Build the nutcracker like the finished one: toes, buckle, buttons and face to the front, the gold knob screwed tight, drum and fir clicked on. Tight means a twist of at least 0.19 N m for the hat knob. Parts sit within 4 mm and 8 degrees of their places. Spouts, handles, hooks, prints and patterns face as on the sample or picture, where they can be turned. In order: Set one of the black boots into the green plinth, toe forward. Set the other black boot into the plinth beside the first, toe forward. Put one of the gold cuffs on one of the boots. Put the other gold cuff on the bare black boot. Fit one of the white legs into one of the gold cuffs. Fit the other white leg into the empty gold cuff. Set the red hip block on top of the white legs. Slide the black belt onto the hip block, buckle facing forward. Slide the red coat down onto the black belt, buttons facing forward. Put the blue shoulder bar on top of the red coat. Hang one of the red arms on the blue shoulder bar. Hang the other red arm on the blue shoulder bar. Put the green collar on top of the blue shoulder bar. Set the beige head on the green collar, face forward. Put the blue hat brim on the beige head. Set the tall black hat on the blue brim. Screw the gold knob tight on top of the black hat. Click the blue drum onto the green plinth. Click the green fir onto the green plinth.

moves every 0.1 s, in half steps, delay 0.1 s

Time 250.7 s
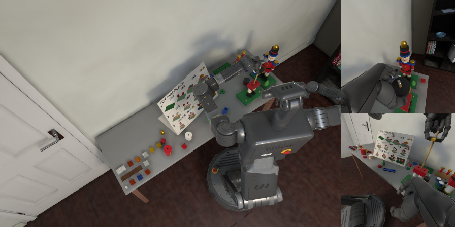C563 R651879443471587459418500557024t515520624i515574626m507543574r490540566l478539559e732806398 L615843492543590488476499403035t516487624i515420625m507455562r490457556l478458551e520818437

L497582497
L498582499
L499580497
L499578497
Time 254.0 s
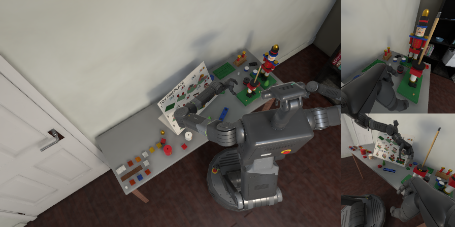C563 R651879443471587459418500557024t515520624i515574626m507543574r490540566l478539559e732806398 L580881479565575485479499402049t515497624i515409626m507457574r490459566l478461560e491835409

L405536431497498484500
L409536425496498486500
L412534422497498489500
L413534419499500491500
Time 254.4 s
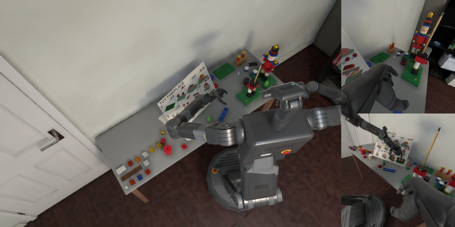C563 R651879443471587459418500557024t515520624i515574626m507543574r490540566l478539559e732806398 L562888465573567485481500402049t515497624i515409626m507457574r490459566l478461560e479834391

L416532415500500494500
L417528413499500496500
L417526413
L416524415
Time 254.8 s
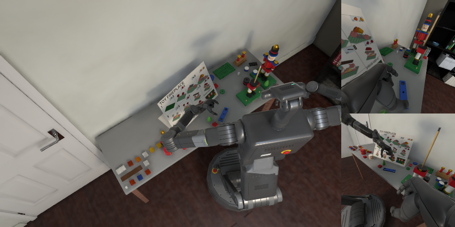C563 R651879443471587459418500557024t515520624i515574626m507543574r490540566l478539559e732806398 L546894449575565486482500402049t515497624i515409626m507457574r490459566l478461560e473833371

L416522415500500500500
L414518417e482458433
L413516420e487460437
L408514423500500500500e496470435
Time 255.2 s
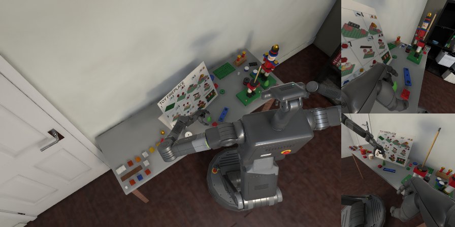C563 R651879443471587459418500557024t515520624i515574626m507543574r490540566l478539559e732806398 L529898432575565486482500402049t515497624i515409626m507457574r490459566l478461560e469827355

L407512425e506484432
L404512426e512492432
L401508429499500502500e517500436
L399506435e523512442
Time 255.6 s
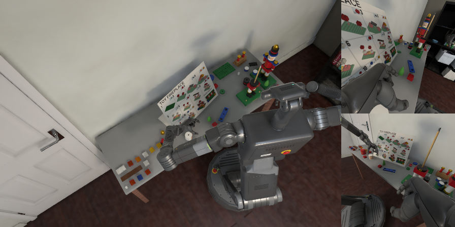C563 R651879443471587459418500557024t515520624i515574626m507543574r490540566l478539559e732806398 L511900418575565487482501402049t515497624i515409626m507457574r490459566l478461560e470822343

L394502439e521514456
L392500443e515510475
L393498448499502502500e510512489
L392496451499500504500
